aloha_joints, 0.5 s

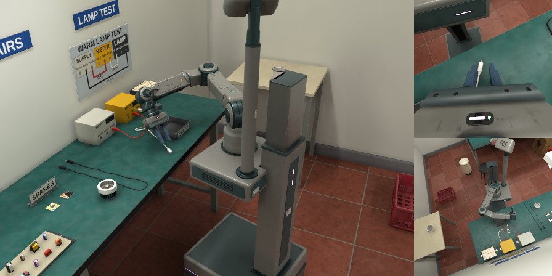R joints 37 84 88 115 131 -89 -96, 366 153 62, -59 9 -80, 15 99 0, 26. Torso joints 476. Base. Camera -768 1281 1008, 53 -68 -51, -79 -61 -1
[0.652, 1.474, 1.537, 2.001, 2.287, -1.557, -1.678, 0.24, 0.476, 0.000, 0.000, 0.000]

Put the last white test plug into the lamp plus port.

[0.770, 1.484, 1.479, 2.136, 2.186, -1.361, -1.491, 0.24, 0.472, 0.000, 0.000, 0.000]
